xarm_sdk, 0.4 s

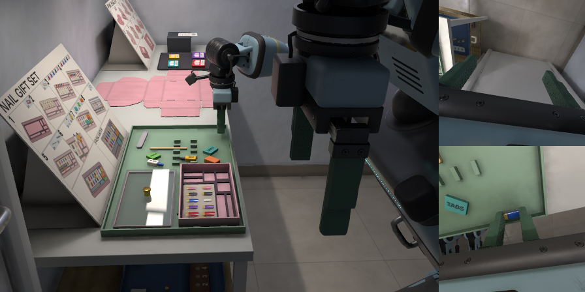R 429 -487 39, 0 0 -100, -2 -100 0, 25. L 387 261 333, 0 0 -100, 0 100 0, 110. Base. Camera 494 582 536, -5 -88 -46, -100 5 2
right.set_servo_cartesian([429.4, -487.4, 38.6, 180.0, -0.2, -0.9])
right.set_gripper_position(193)
left.set_servo_cartesian([386.9, 260.7, 332.5, 180.0, 0.0, 180.0])
left.set_gripper_position(850)
base.move(0.0, 0.0, 0.0)

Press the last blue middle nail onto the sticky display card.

right.set_servo_cartesian([445.7, -376.1, 61.8, 180.0, 0.1, -31.4])
right.set_gripper_position(184)
left.set_servo_cartesian([387.0, 261.0, 332.4, 180.0, 0.0, 180.0])
base.move(0.1, 0.0, 0.0)
